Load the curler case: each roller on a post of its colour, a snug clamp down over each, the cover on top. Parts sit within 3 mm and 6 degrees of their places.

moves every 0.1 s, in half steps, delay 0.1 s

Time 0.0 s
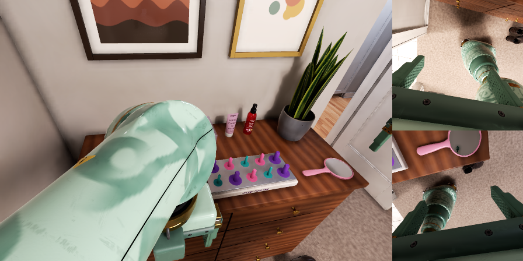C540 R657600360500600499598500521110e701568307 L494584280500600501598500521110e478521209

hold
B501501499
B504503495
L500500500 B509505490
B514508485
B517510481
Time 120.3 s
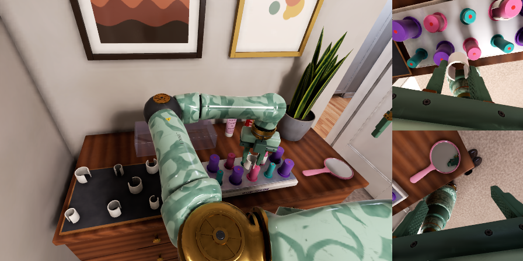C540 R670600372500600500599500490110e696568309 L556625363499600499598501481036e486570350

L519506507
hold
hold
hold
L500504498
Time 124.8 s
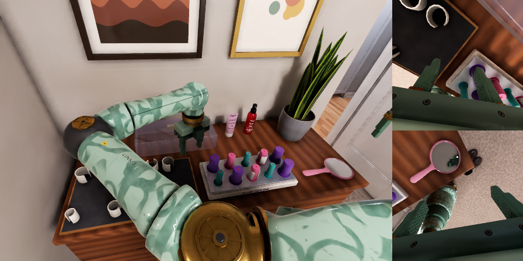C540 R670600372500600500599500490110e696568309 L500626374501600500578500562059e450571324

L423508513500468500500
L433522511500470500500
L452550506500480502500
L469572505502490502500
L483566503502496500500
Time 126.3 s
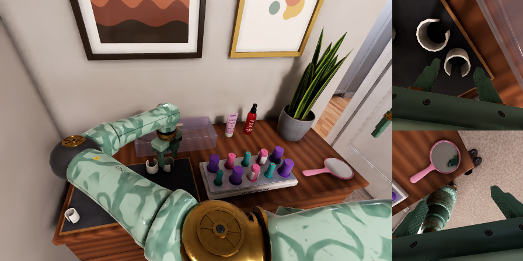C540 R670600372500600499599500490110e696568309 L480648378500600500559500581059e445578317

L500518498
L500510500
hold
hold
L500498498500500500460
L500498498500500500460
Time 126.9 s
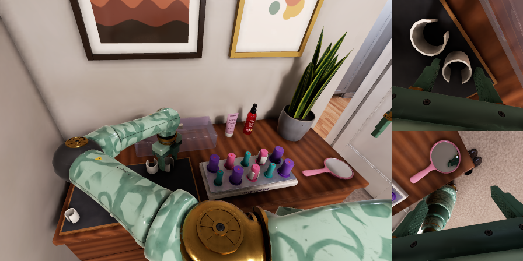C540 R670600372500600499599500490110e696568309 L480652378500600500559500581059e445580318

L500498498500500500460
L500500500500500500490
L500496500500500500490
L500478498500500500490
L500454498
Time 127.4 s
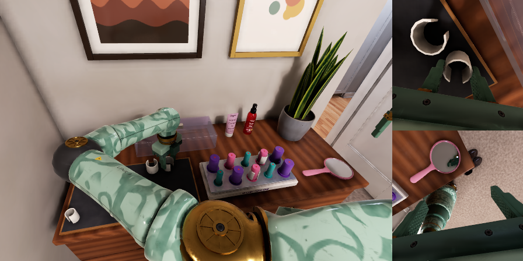C540 R670600372500600499599500490110e696568309 L480651378500600500559500581044e445580318

L500428500
L504412499
L529416497
L553432497500502502500
L578454495500508502500
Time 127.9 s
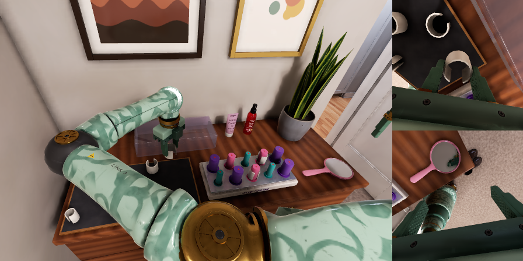C540 R670600372500600500599500490110e696568309 L485630378500600500559500581044e444574317

L594472494498514500500
L600486495500516500500
L603494493500514498500
L605498494500512498500
L605498494500512500500
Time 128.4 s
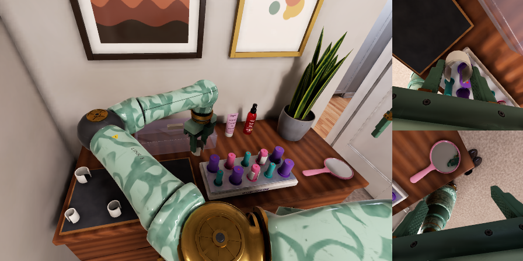C540 R670600372500600499599500490110e696568309 L512625377500600500568500573044e454570330

L603498493500512500500
L603500493500512498500
L603500493500512498500
L603500493500512498500
L603498493500512498500
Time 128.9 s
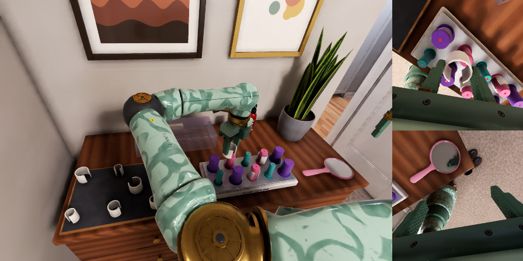C540 R670600372500600499599500490110e696568309 L541625375499600500576501565044e473567344

L603498493500514498500
L603498493500514498500
L603500493500512498500e590504522
L602500495502512498500e595506516
L602500495502514498500e598508511
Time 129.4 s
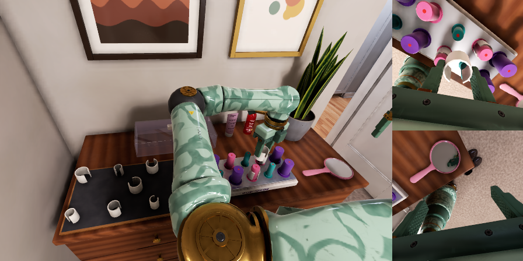C540 R670600372500600499599500490110e696568309 L570625374500600499584501555044e498566353

L600502495500514500500e597514504
L592504496500514500500e590512497
L572506496
L545508498
L518506499
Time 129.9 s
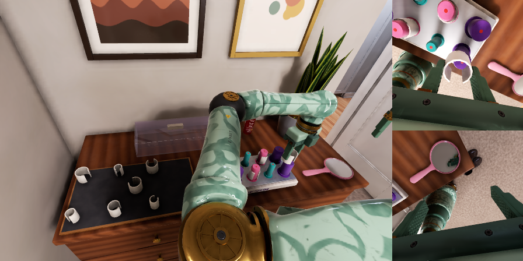C540 R671600372500600499599500490110e696568309 L594626372499600499589501546044e523568354

L504502501
L500500500500500498500
hold
hold
L500502500
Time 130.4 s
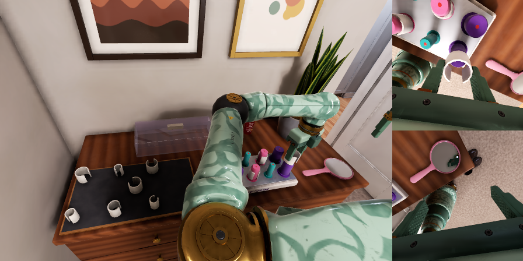C540 R670600372500600499599500490110e696568309 L595627372500600500589500546044e526569353

L502508502
L502516502
L502522500
L500530498
L500538498
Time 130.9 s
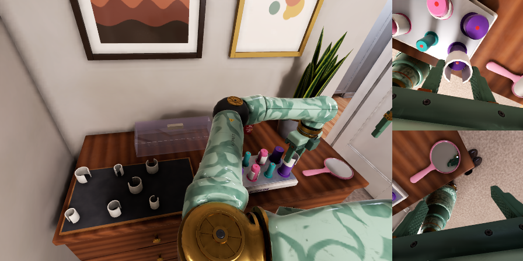C540 R670600372500600500599500490110e696568309 L596631373500600500589500546044e526571353

L500552500
L502560500
L500556500
L500548500
L502540498
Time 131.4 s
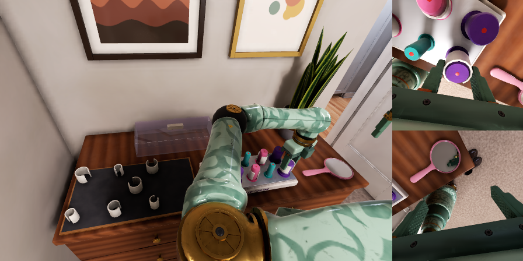C540 R670600372500600500599500490110e696568309 L595641373500600500589500546044e527578353

L502532498
hold
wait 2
L500512500
L500506500500500500513
hold
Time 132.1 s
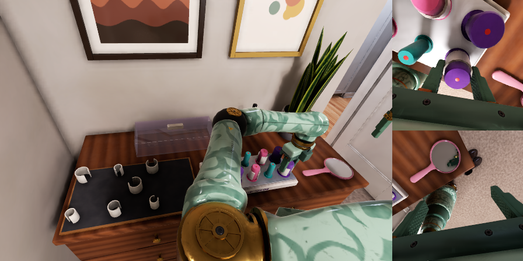C540 R670600372500600500599500490110e696568309 L595644373500600500589500546044e527580353

hold
L500498498
L500492498
L500474500
L500454500
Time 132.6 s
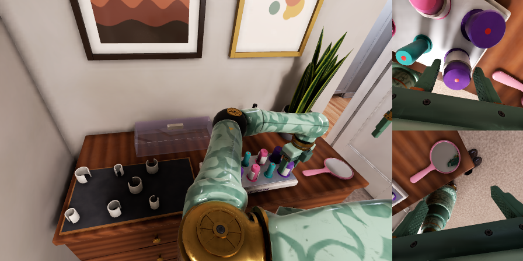C540 R670600372500600500599500490110e696568309 L596644373500600500589500546057e527580353

L498438500
L494430497
L479446492500502500500
L458468487500506500486
L428484480498508500500e426492507
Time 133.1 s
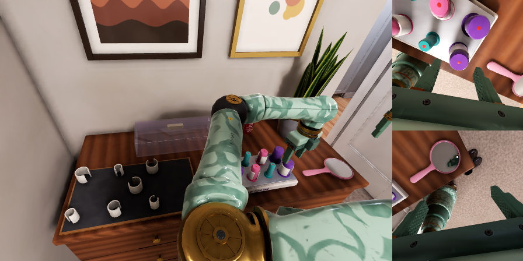C540 R671600372500600500599500490110e696568309 L594629372500600500589500545057e524570354

L405494472498512500500e402498503
L396498468500514500500e393504498
L394500468500512502500
L394502468498512502500
L396500470498512502500
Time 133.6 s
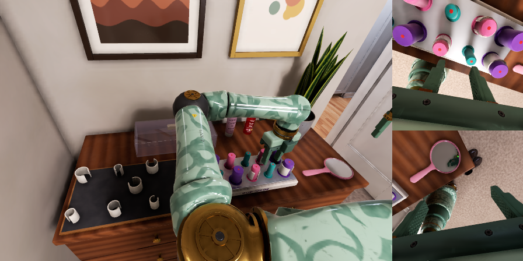C540 R670600372500600499599500490110e696569309 L569627365501600501593499536043e498569353

L394500468498514502500
L394500468498514502500
L396500468500512502500
L396502468500512502500e405514439
L396502468498514502500e407518429
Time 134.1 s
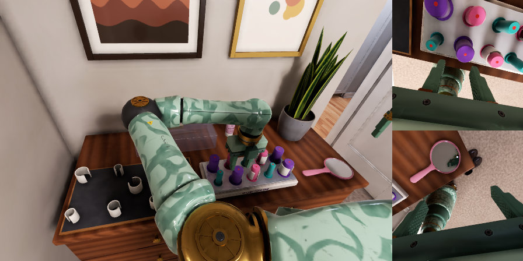C540 R670600372500600499599500490110e696569309 L541626356501600501597499524043e470570342

L394500470498514502500
L394500470500512502500
L396500468500512502500
L396502468498512502500
L396502468498512502500
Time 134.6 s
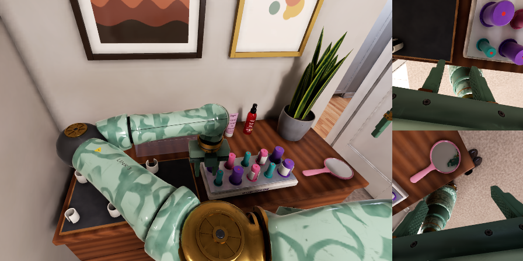C540 R670600372500600499599500490110e696568309 L512626348501600501599499512043e445573318

L396500468500514502500
L398500470500514502500
L403506471500512502500
L415518475500510502500
L436546483498508500500
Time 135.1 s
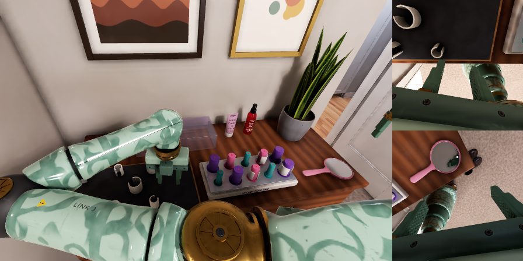C540 R670600372500600500599500490110e696568309 L484627339500600501600500499043e434575287

L457570489
L479564494500502502500
L492546497
L498524498
hold
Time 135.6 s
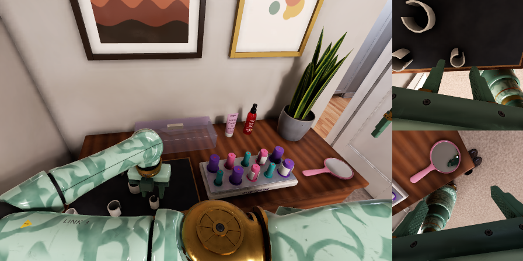C540 R670600372500600499599500490110e696568309 L474642336500600500600500495043e433575278

hold
hold
L500510498
L500520498e498508502
L500528498
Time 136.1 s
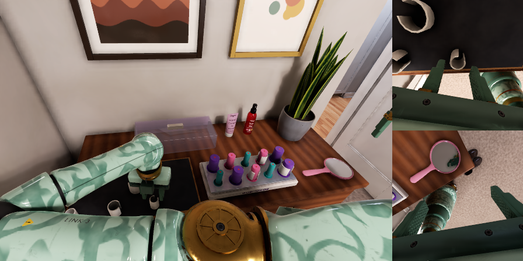C540 R670600372500600500599500490110e696568309 L473644336500600500600500495043e433575278

L502532498
L500528500
L500520500
hold
hold
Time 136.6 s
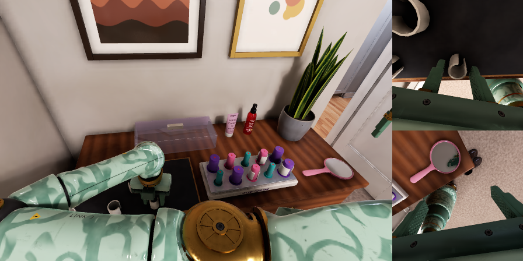C540 R670600372500600500599500490110e696569309 L474651336500600500600500495043e433576280

hold
L500500498500500498460
L500500498500500498460
L500500500500500500471
hold
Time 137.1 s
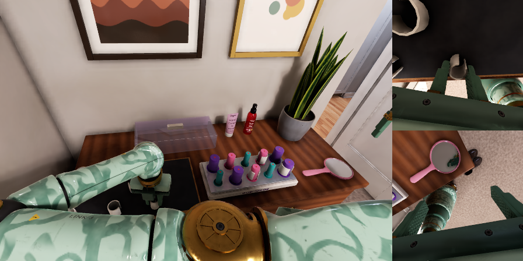C540 R670600372500600500599500490110e696569309 L474651336500600500600499495028e433576280

L498488500
L498464500
L502438498
L504416499
L517412505500500502500
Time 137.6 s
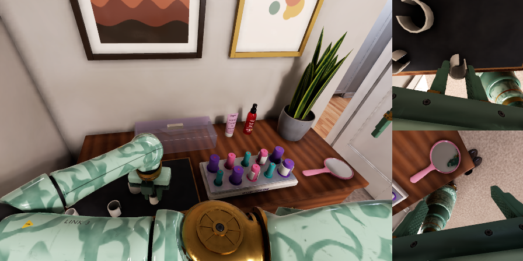C540 R670600372500600500599500490110e696569309 L474641336500600500600500495028e433576278

L546422514
L573444523500504500500
L591468528498506500500
L600484529498506500500e526496620
L604492532500508498500e540488621
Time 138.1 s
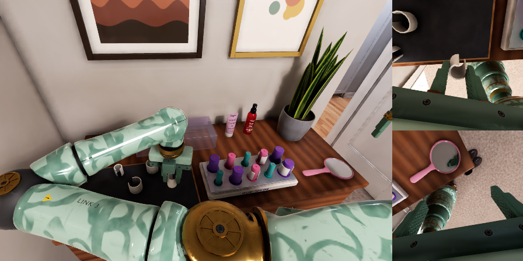C540 R670600372500600499599500490110e696569309 L491625341499600500600501492028e435575293

L604496532502508498500e551490616
L604500530500506498500
L606500530500504498500
L606500530500506498500
L604500532502506498500
